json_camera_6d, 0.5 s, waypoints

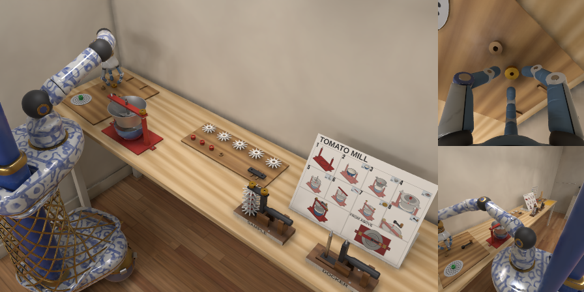R -553 -339 2229, 1 78 63, 61 -50 61, 43, tips 0 -30 146, 26 15 146, -25 15 146. Base. Camera 1987, 0 -78 -63
{"arm": {"position": [-0.553, -0.339, 2.229], "rotation": [-0.789, -0.384, 0.480, 0.615, -0.502, 0.609], "gripper": 0.043, "thumb": [0.000, -0.030, 0.146], "index": [0.026, 0.015, 0.146], "middle": [-0.025, 0.015, 0.146]}, "base": [0.000, 0.000, 0.000]}

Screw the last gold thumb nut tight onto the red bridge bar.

{"arm": {"position": [-0.552, -0.322, 2.243], "rotation": [-0.823, -0.354, 0.444, 0.568, -0.522, 0.636], "gripper": 0.031, "thumb": [0.000, -0.022, 0.145], "index": [0.018, 0.010, 0.145], "middle": [-0.017, 0.010, 0.145]}, "base": [0.000, 0.000, 0.000]}
